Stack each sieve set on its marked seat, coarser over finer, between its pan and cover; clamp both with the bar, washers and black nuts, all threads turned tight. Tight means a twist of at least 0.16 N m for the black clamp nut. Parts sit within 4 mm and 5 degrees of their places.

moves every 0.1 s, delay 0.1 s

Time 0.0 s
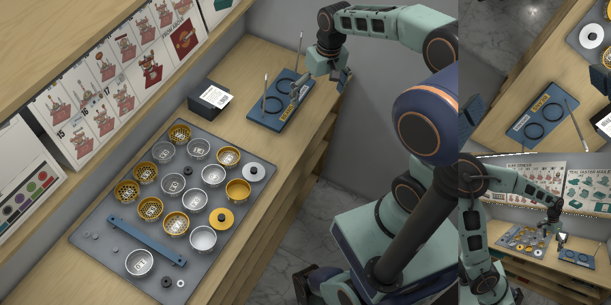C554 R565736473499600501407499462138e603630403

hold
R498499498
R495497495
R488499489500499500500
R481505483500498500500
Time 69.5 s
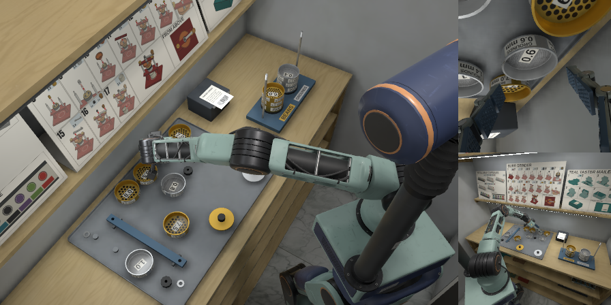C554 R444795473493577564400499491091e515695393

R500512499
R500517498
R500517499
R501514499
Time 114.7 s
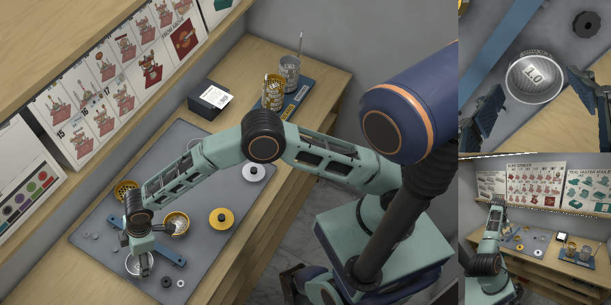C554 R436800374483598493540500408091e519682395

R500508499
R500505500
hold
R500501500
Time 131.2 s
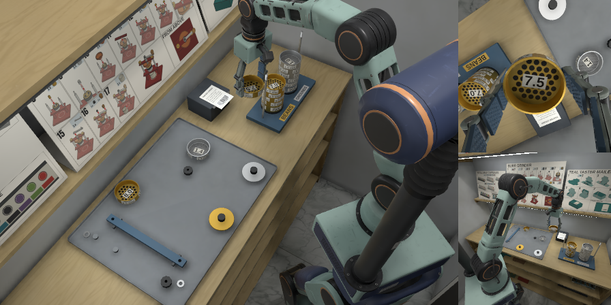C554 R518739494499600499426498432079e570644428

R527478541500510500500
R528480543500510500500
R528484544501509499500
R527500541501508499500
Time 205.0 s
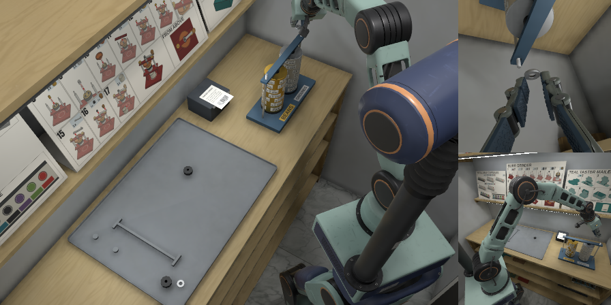C554 R560734560496580560400499494020e580646436

R513519521501502500500
R509520513501502500500
R504518506501501500500
R501513503
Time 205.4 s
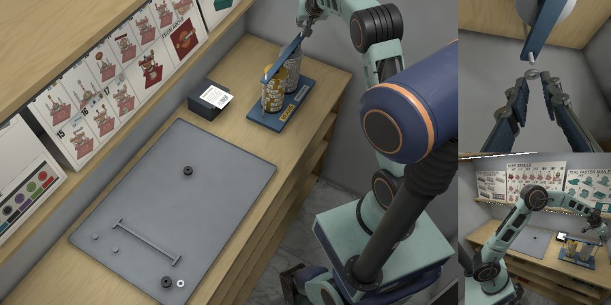C554 R565742568498579561400499498020e581653446

R501507500
hold
hold
R500500500
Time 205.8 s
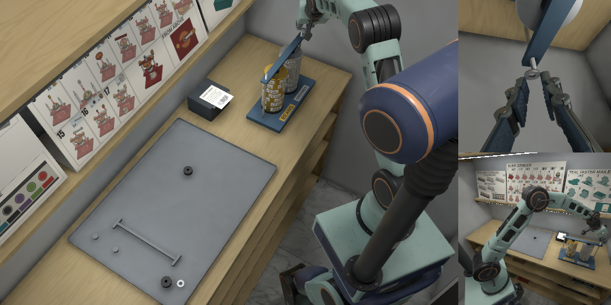C554 R565745569498579561400499498020e580655447

hold
R498500500
R497499499501500500500
R497499499
R498498499
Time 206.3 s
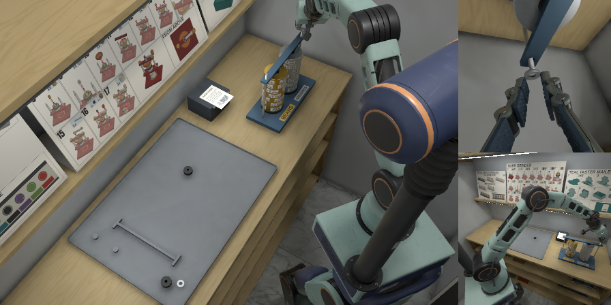C554 R565745568498579562400499498020e580655447

R498500500
R499502500
R500504500
R500505500
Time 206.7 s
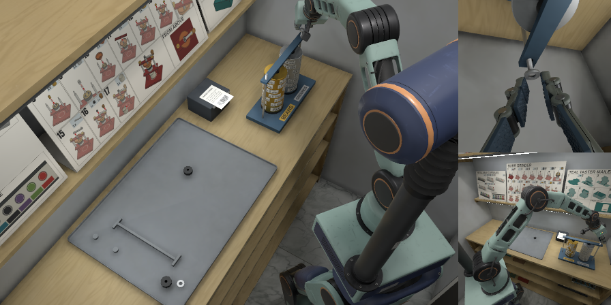C554 R564745568498579562400499498020e579655446

R500506500
R500506500
R500507500
R500508500
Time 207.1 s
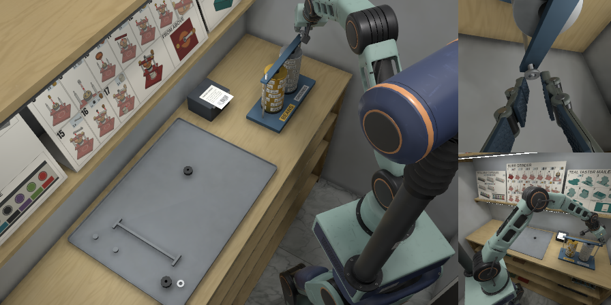C554 R564748568498579562400499498020e579655447

R499507500
R499505500500500500513
R500503500
hold
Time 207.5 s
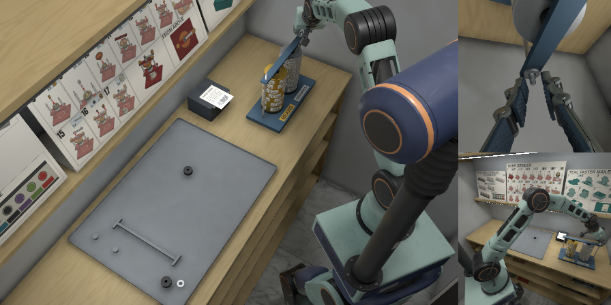C554 R564750568498579562400499498026e578656448

hold
hold
hold
R500492500
R500484499
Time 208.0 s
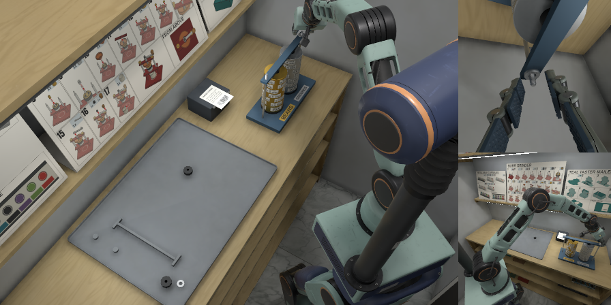C554 R564750568498579562400499498033e578657448

R499475497
R496470492500499500500
R489471480499497500500
R483477466498494500500
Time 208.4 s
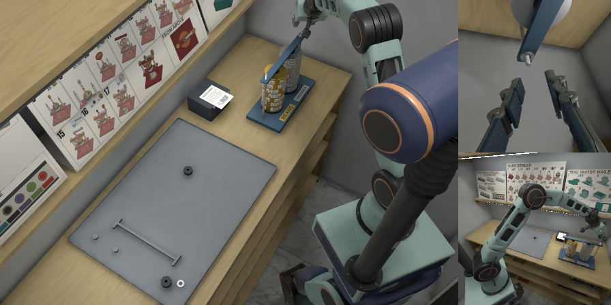C554 R563739566497579562400499497033e580652444

R479486457497493500500
R477495453497492500503
R476502453496491499500
R476505453495490499500
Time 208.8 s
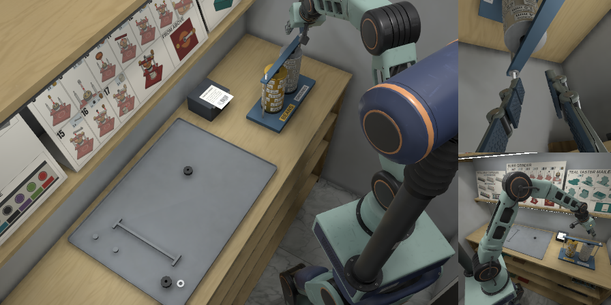C554 R554734547491581558401499486036e582642431

R477508452495490499500
R477510452495489499500
R476512453495489499500
R477513454495489499500
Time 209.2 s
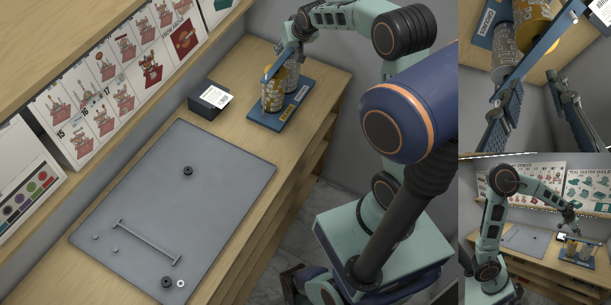C554 R544738526483584551405499470036e584636421

R477514453495488498500
R477514453495488498500
R477515454495487498500
R477515454495487498500
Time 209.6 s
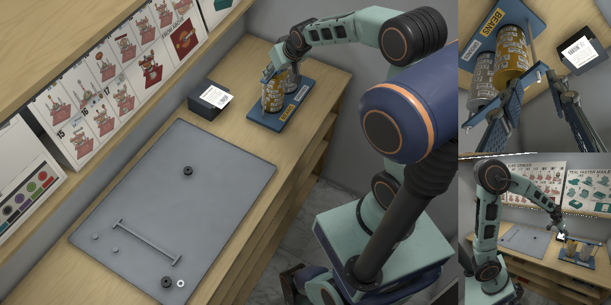C554 R534744505478588542411500454036e586633414

R477516454495487498500
R477516454495487497500
R477517454495487497500
R478517454495487497500
